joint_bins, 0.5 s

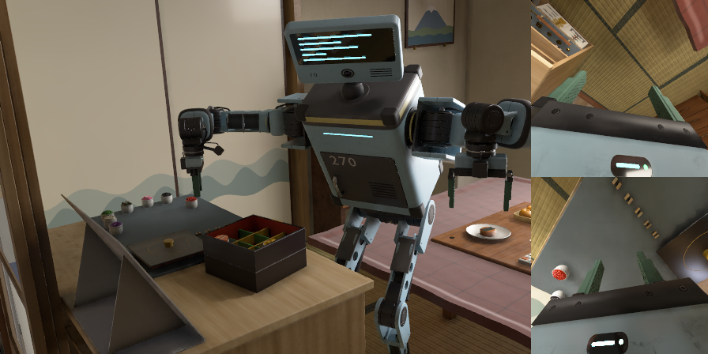R joints 119 79 -82 115 -88 96 -93, 431 -419 131, -1 0 -100, 78 63 -1, 59. L joints 139 92 -90 125 -81 105 -132, 355 446 188, 0 0 -100, -25 97 0, 110. Torso joints 337. Base. Camera 1615 773 613, -77 -59 -26, -59 80 -6

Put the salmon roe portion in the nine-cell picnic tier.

129 193 122 133 128 120 68 136 131 127 131 127 131 132 129 255 122 128 128 128
